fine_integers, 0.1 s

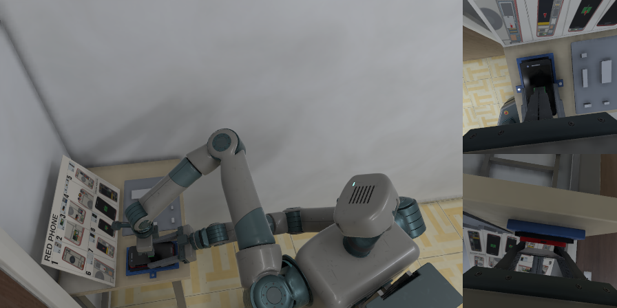R 472 446 36, 31 89 -34, -94 33 0, 75. L 473 446 59, 0 1 -100, 94 -33 0, 0. Base. Camera -98 482 1225, 55 -34 -76, -48 -87 4
47231,44551,3631,-11603,16390,8132,7500,47258,44620,5918,-25602,-18113,-70,25,0,0,0

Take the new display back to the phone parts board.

47255,44549,3595,-11590,16442,8109,6184,47331,44619,6126,-25621,-18104,-25,25,2,1,1
